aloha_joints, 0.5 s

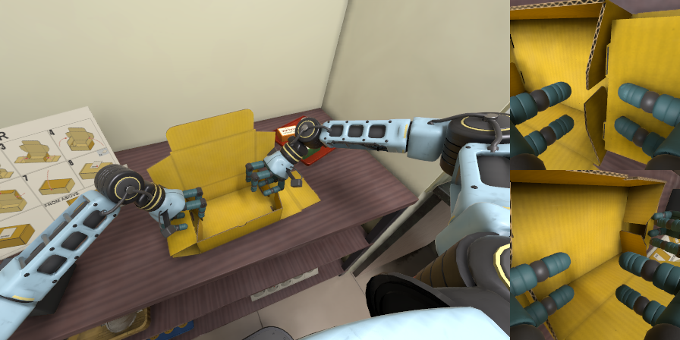R joints 86 66 -108 97 -44 51 96, 461 -189 85, 3 72 -69, 0 69 72, 40, tips 19 -28 112, 19 28 112, -19 28 113, -19 -29 113. L joints 50 25 -59 95 -110 79 145, 460 -8 63, 0 -47 -88, 2 88 -47, 38, tips 18 27 111, 19 -28 112, -19 -28 113, -19 27 111. Torso joints 676. Base. Camera 117 -30 576, 62 -29 -73, -42 -91 0
[0.867, 0.433, -1.026, 1.655, -1.917, 1.381, 2.533, 0.34, 0.018, 0.027, 0.111, 0.019, -0.028, 0.112, -0.019, -0.028, 0.113, -0.019, 0.027, 0.111, 1.500, 1.154, -1.880, 1.693, -0.772, 0.897, 1.678, 0.36, 0.019, -0.028, 0.112, 0.019, 0.028, 0.112, -0.019, 0.028, 0.113, -0.019, -0.029, 0.113, 0.676, 0.000, 0.000, 0.000]

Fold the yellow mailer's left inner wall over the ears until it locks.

[0.918, 0.331, -1.144, 1.538, -2.038, 1.448, 2.591, 0.29, 0.018, 0.023, 0.109, 0.019, -0.025, 0.109, -0.019, -0.024, 0.109, -0.019, 0.024, 0.109, 1.443, 1.122, -1.862, 1.625, -0.691, 0.917, 1.584, 0.36, 0.019, -0.029, 0.113, 0.019, 0.028, 0.112, -0.019, 0.028, 0.113, -0.019, -0.044, 0.118, 0.674, 0.000, 0.000, -0.001]
